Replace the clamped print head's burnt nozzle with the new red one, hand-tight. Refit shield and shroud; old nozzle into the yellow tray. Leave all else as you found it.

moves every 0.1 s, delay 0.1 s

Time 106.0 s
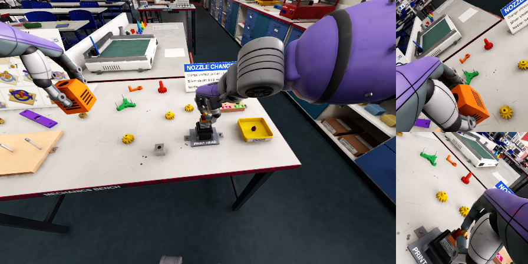C549 R507572328495600508448491585003t518532606i518559607m507543573r490540565e592509279 L431544316500600500513500401045t516481625i524422626m506422625r490456555e378524249

R500500500500506500500t500509496i502491496m500500497r500500497
R500500500500518500500m500500497
R500501500499531500500m500500497r500500497
R500501500499542500500m500500497e464491517
R500501499500548499500m500500497r500501497
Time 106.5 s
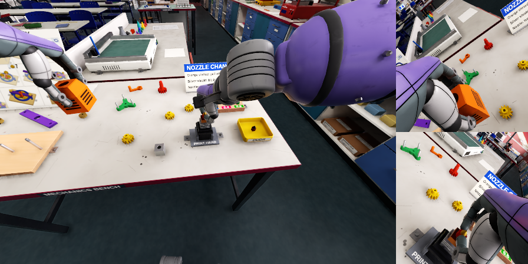C549 R507572328497600508472492596003t518533606i519559608m507543568r490540560e587509282 L431544316500600500513500401045t516481625i524422626m506422625r490456555e378524250

R500501499500552499500
R500501499500552500500m500501498r500501498
R500501499500552499500
R499501499500552499500e447501509
R499501499500552499500m500501498r500501499
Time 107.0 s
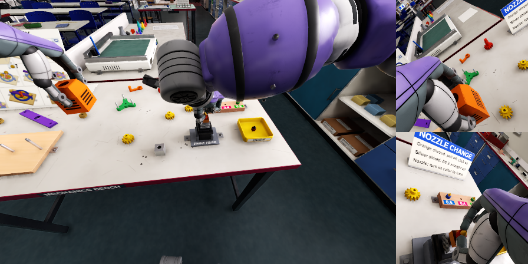C549 R507572328505600507560492580003t517533606i519559608m507544564r490542557e562507291 L431544316500600500513500401045t516481625i524422626m506422625r490456555e378524250

R499501499500552500500
R499501499500552500500e465514503
R499501499500545500500t501504498i500495498m500500501e466502499
R499501500500536500500t499500500i500499500r500499500e472497497
R499501500500517500500t500499500i500501500
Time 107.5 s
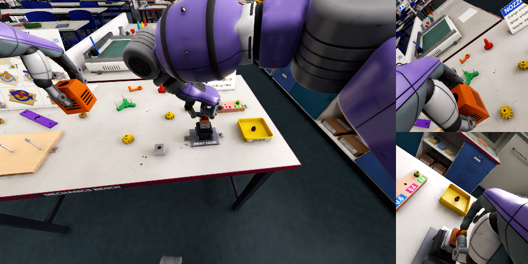C549 R507572327509600500600491498003t518533606i519559608m507545563r490543556e540511293 L431544316500600500513500401045t516481625i524422626m506422625r490456555e378524249

R500500500500493500500t499498500i500502500e504501501
R501500500500472500500t500497501i500502500e520502503
R501499500500457500500t500496501i500503500e532502503
R501498500500450500500t500497500i500503500
R501498501500449500500t500499499i499503499m500499503r500499504
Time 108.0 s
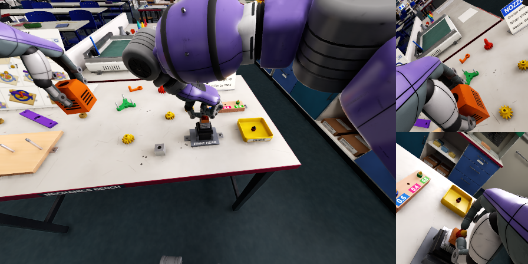C549 R507572327509600501598491519008t517530607i519562608m507545564r490542556e544511293 L431544316500600500513500401045t516481625i524422626m506422625r490456555e378524249

R501499501500449500500m500500506r500499505
R501500501500449501500i499501500m500500506r500500507
R501500501499449501500m500500506r500499506
R501500501499449500500m500499505
R500501500500448500500r500500502
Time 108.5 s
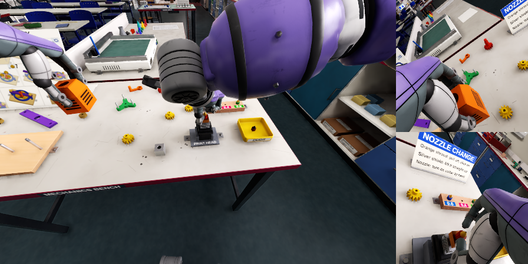C549 R507572328504600508540491591010t517529606i518565608m507544570r490541563e567505289 L431544316500600500513500401045t516481625i524422626m506422625r490456555e378524249

R500501500500450501500r500500501
R501502501500455501500t500505500i500495500
R501502502500464501500r500500501e528505485
R500501502500476501500i501495500
R500500502500489501500t501501500i501495500
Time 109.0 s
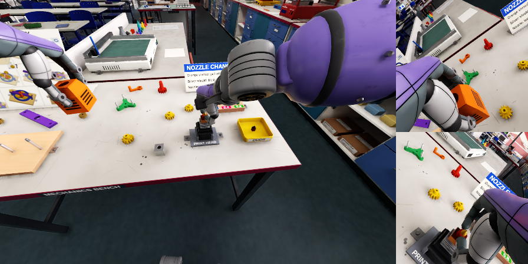C549 R507572328497600508457491590005t517532606i518561608m507543574r490540566e590508281 L431544316500600500513500401045t516481625i524422626m506422625r490456555e378524249

R500501501t500497500i501494500
Rt500500499i500498499
Rt500505497i500496496m500500498r500500498
R501501500499507499500t501509496i501494495m500500497r500500497
R501501500499518499500m500500497r500500497
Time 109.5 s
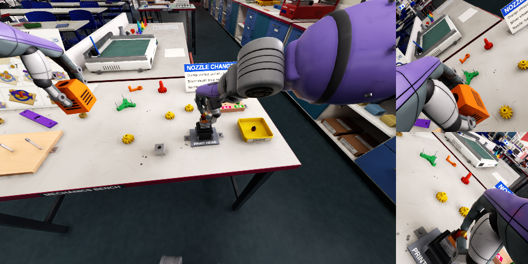C549 R507572328495600508448491585004t518532606i518558608m507543573r490540566e591509279 L431544316500600500513500401045t516481625i524422626m506422625r490456555e378524249

R500500500500530500500i501492496m500500497r500500497
R500501499500542500500t500507497m500500497r500500497
R500501499500549500500m500500497r500500497e453493520
R500501499500551500500t500506497m500500497r500500497
R500501499500552499500m500500497r500501497
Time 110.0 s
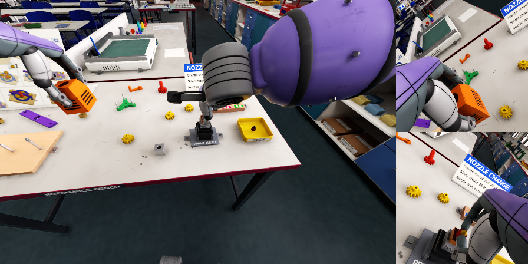C549 R507572328500600508506492599003t518533606i518559608m507544568r490540561e578507286 L431544316500600500513500401045t516481625i524422626m506422625r490456555e378524250

R499501499500552499500
R499501499500552499500i502492496m500500497r500501498e448498508
R499501499500552500500
R499500500500552500500e461519507
R499501500500552499500t500506497i501492496m500501499r500501499e462517504
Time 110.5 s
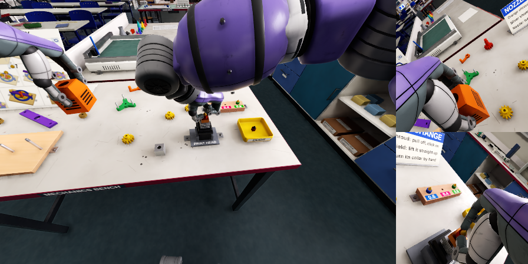C549 R507572327507600504585492552003t518533606i519559608m507544564r490541557e552507292 L431544316500600500513500401045t516481625i524422626m506422625r490456555e378524250

R499501499500545499500t501503498i500496498e465500498
R499501499500537500500t501500500i499500500m500500501r500500501e471494496
R499500500t501499500i500501500m500499501r500499501
R500499500500492500500t501498500i500502500e507502501
R501499500500469500500t501497500i500502500e522504504
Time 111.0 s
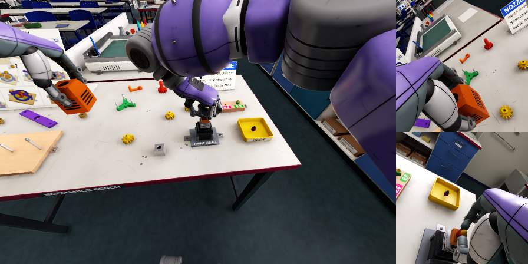C549 R507572327509600498598491483003t516533606i518560608m507544564r490542557e537510292 L431544316500600500513500401045t516481625i524422626m506422625r490456555e378524249

R501499500500454500500t501496500i500503500e533498502
R501499501500447500500i500504500m500500503r500499502e533481496
R501498501500445500500t500499500i499503500m500500506r500499505
R501499500500445500500m500500506r500499506
R501500500500445501500m499500506r500500506
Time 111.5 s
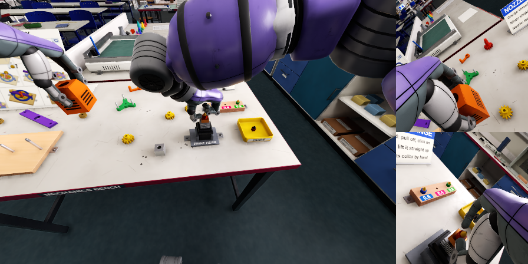C549 R507572328508600505579491560010t518529606i518564608m507543567r490540559e553505291 L431544316500600500513500401045t516481625i524422626m506422625r490456555e378524249

R501500501500444501500m499500504
R501500501499446500500m500500503
R500501501499446500500r500500501
R500502501499445501500
R501502501500451501500t500505500i500495500
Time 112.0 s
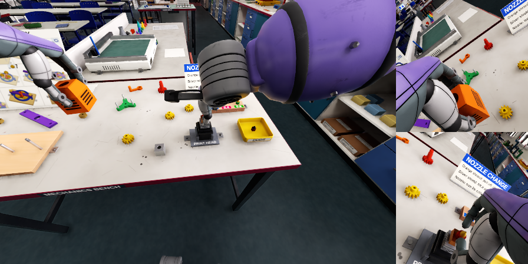C549 R507572328500600508488492599010t517529606i518565608m506543573r490540565e581504284 L431544316500600500513500401045t516481625i524422626m506422625r490456555e378524249

R501502502500461501500m500500501e522504487
R500501502500475501500i501495500
R499500502500489501500t500502500i501494500
Rt500497500i500499499
R500501501499500500500t500501498i500498498m500500499
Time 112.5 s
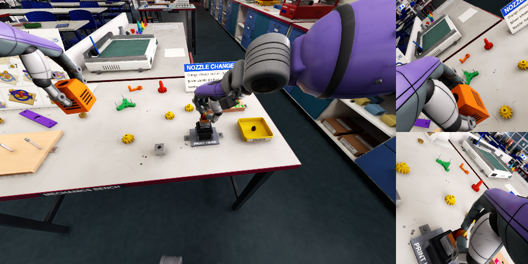C549 R507572328494600507434491574003t518532607i518559609m507543574r490540566e592506278 L431544316500600500513500401045t516481625i524422626m506422625r490456555e378524249

Rt501504497i501496496m500500497r500500497
Rt500507497i501494497
Rt500505498m500500497r500500497
Rt501511494i502489494m500500497r500500497
R500501500t502519489i504482488m500500497
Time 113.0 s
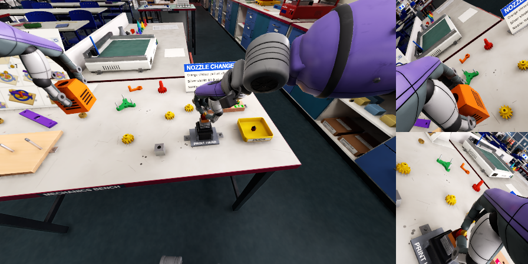C549 R507572328494600506433492574003t518533606i518559607m507543571r490540563e592506278 L431544316500600500513500401045t516481625i524422626m506422625r490456555e378524250

R500502500500507500500t503522486i505479485m500500497r500500497
R500502500500520500500t503523485i505477484m500500497r500501497
R500502500500530500500t503524485m500500497
R500502500500533500500m500500497r500501498
R500502500500533500500t504524484r500501498
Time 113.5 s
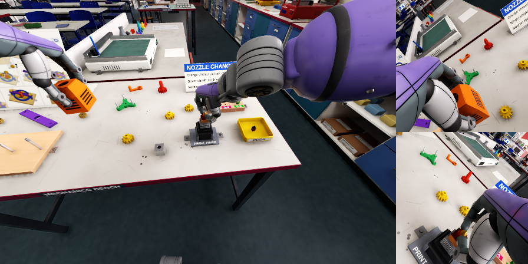C549 R507572328496600507454492588002t517533606i519559608m507543566r490541558e589506280 L431544316500600500513500401045t516481625i524422626m506422625r490456555e378524250

R501502500500533500500m500501498e472494513
R501502500500526500500
R502502500500513500500t509524483r500501499
hold
R503502500500502499500
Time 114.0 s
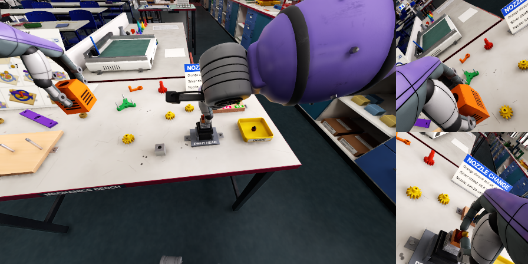C549 R507572328499600509499491600002t511534607i519559608m507544564r490542556e579504285 L431544316500600500513500401045t516481625i524422626m506422625r490456555e378524250

hold
hold
R503503500500516500500
R503503500500531500500t511524483m500501499
R503503500500537500500
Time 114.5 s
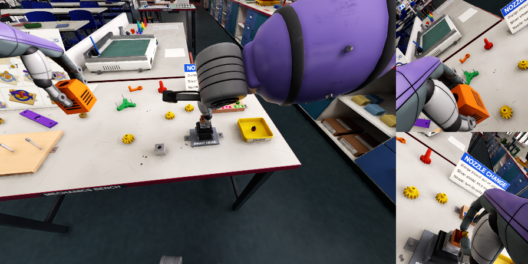C549 R506572328501600509507491599002t510534607i520559608m507544563r490543556e576504286 L431544316500600500513500401045t516481625i524422626m506422625r490456555e378524249

R504503499500535500500t515524482
R504502498500522499500
R505502498500510499500
hold
hold
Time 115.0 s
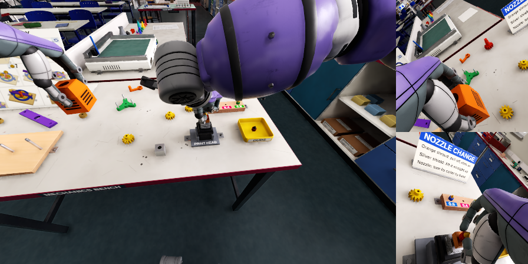C549 R506572328504600508550491586001t507535606i520558608m507545563r490543556e563505290 L431544316500600500513500401045t516481625i524422626m506422625r490456555e378524249

Rt510513493i501488493
R506501498t500499500i500499500
R505501498i499501500
R504500498t499500500i499500500
R502492499t499499500i499501500
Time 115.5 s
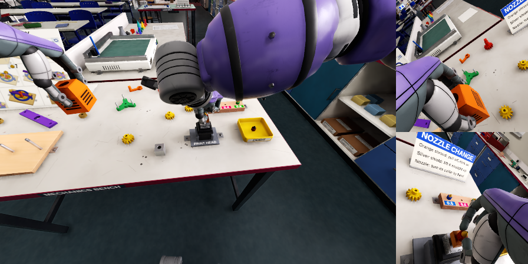C549 R507572328505600508550491586002t508534606i520559608m507545563r490543556e563505290 L431544316500600500513500401045t516481625i524422626m506422625r490456555e378524249

R499484499t500498500i500501500
R489483495500497500500t502493500i499507500m500499502r500499502
R477487489500492500500t504489501i498512499m500499506r500499505e487489498
R466494485500488500500t505488499i497515499m500498507r500499505
R460500483500485500500t505490500m500499507r500499505
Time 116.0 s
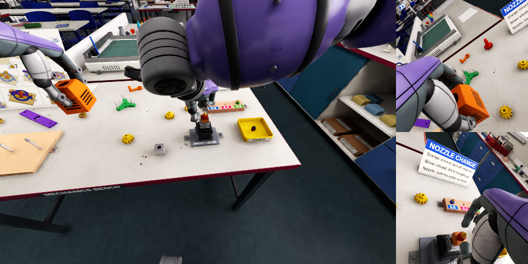C549 R500565324504600508544491589015t510525607i519568608m507544567r490542559e561501289 L431544316500600500513500401045t516481625i524422626m506422625r490456555e378524249

R458506481499482500500t504494500m500500506r500499505
R459511481499482500500t503498500r500499505
R462518483500483501500i499500500e480517507
R466524485500483501500t501500500e485534511
R473529488500482501500e493543512 Le501499499
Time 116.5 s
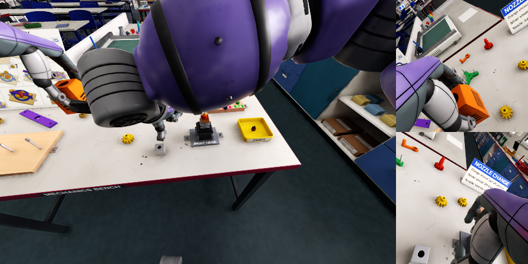C549 R479572315502600508513491599026t516518606i516576608m507544574r490541566e548504291 L431544316500600500513500401045t516481625i524422626m506422625r490456555e378524250

R480532491500483501500e500544509
R489528494500486500500e504538506
R496520498500490500500e507530503
R499510500500495501500e506518501
hold
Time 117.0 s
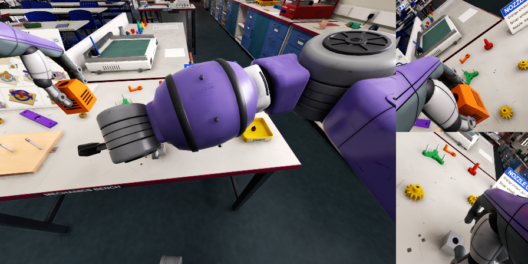C549 R471585311499600508489492599026t516518607i516576608m507544574r490541566e547525295 L431544316500600500513500401045t516481625i524422626m506422625r490456555e378524249

hold
hold
R502509501500501500500
R503517501500502500500t501503500i501497500
R502520501500502500500t501505500i501495500e499520500
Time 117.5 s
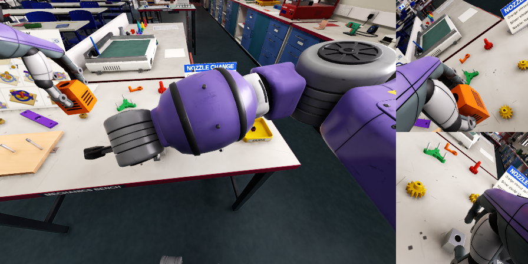C549 R471588312499600508489492599026t516518607i516576608m507544574r490541566e548527296 L431545316500600500513500401045t516481625i524422626m506422625r490456555e378524249

R501519500500502500500i501495500e501525500
R500512500i500495500e499519499
R500504500501501500500i500495500
Ri500495500
Rt501503500i501495500
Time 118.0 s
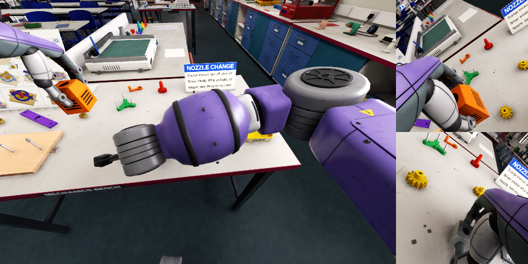C549 R472594312499600509492491599017t517523607i517567608m507544574r490541566e548536295 L431544316500600500513500401045t516481625i524422626m506422625r490456555e378524249

Rt501504500i501495500
Rt500500499i500499500
Rt500503498i501497498m500500499r500500499
Rt500507497i501493496m500500497r500500497
R500499500t500509498i501491496
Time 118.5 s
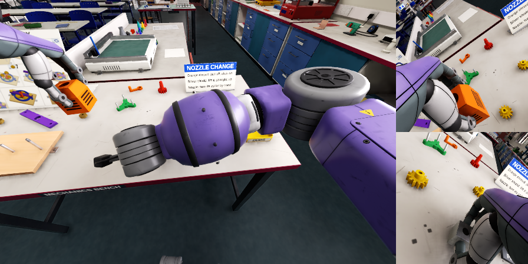C549 R472594312499600509492491599014t517525606i518565608m507544573r490541566e548536295 L431544316500600500513500401045t516481625i524422626m506422625r490456555e378524249

R500490500t500508497m500500497r500500497
R501480500t500509497i502490496m500500497r500500497
R502471501t500509496m500500497
R505463503m500500497r500500497
R511459506
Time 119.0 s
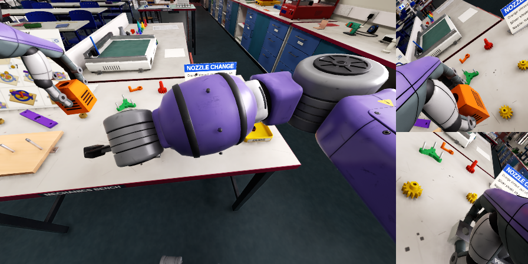C549 R472585312499600509492491599013t517526607i518565608m507544568r490541561e549531296 L431544316500600500513500401045t516481625i524422626m506422625r490456555e378524249

R519457509500499500500m500500497r500501497
R528462512
R534468516m500500497r500501498
R539476518499499499500
R542484520m500501498r500501499
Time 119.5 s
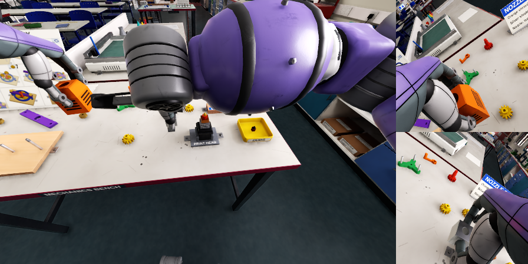C549 R486564319499600509490491599013t517526607i518565608m507544564r490542557e563519294 L431544316500600500513500401045t516481625i524422626m506422625r490456555e378524249

R543493520500499500500
R541500519
R531507514
R518511508
R507508504
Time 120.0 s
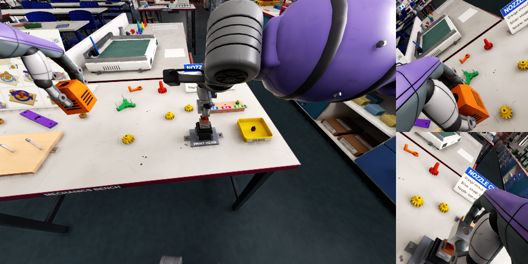C549 R506563328499600508489492599013t517526607i518565608m507545563r490543556e583520287 L431544316500600500513500401045t516481625i524422626m506422625r490456555e378524249

hold
hold
hold
R500507500
R500514500500501500500
R500517500500502500500
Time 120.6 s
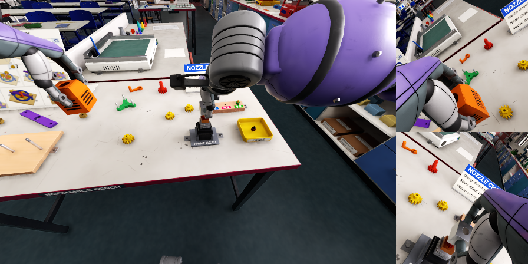C549 R507566328499600509489491599013t517526607i518565608m507545563r490543556e585522286 L431544316500600500513500401045t516481625i524422626m506422625r490456555e378524249

R500516499
R500509499
hold
R500503500
hold
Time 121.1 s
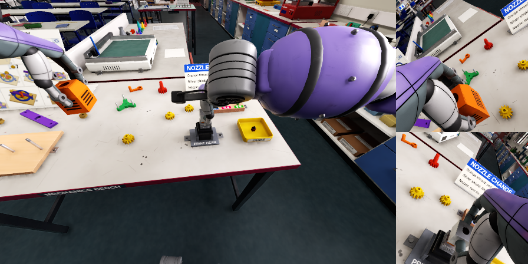C549 R507572328499600509491491599013t517526607i518566608m507545563r490543556e585525287 L431544316500600500513500401045t516481625i524422626m506422625r490456555e378524249

R500501500
R500505500
R500509500
R500507500
hold
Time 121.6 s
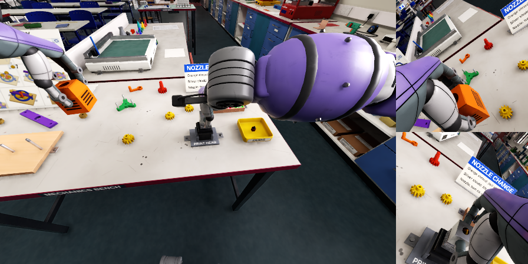C549 R507574328499600509491491599013t517526607i518566608m507545563r490543556e585526287 L431544316500600500513500401045t516481625i524422626m506422625r490456555e378524249

hold
Rt500504498i500494498
R500500500t500499500i500499500
Ri500501500
Rt500498500i501502500
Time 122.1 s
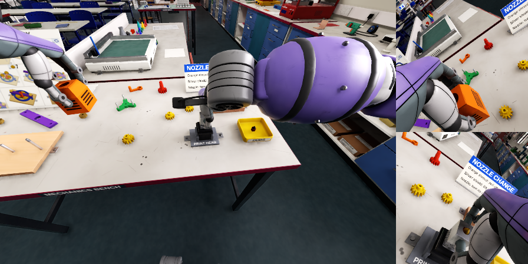C549 R507574328499600508491491599014t517526607i517566608m507545563r490543556e585527287 L431544316500600500513500401045t516481625i524422626m506422625r490456555e378524249

Rt500498500i500502500
Rt500497500i500503500
Rt499492500i499508499m500499504r500499503
Rt499494500m500499506r500498506
Rm500500507r500498506
